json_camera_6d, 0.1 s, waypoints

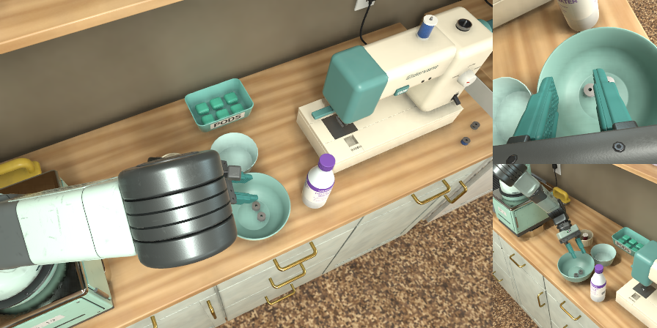R 2 55 857, 67 13 73, 24 89 -38, 38. Camera 892, 0 -49 -87
{"arm": {"position": [0.002, 0.055, 0.857], "rotation": [0.701, -0.431, -0.568, 0.244, 0.894, -0.376], "gripper": 0.038}}

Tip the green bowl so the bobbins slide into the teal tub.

{"arm": {"position": [0.018, 0.081, 0.842], "rotation": [0.711, -0.448, -0.542, 0.244, 0.880, -0.408], "gripper": 0.038}}
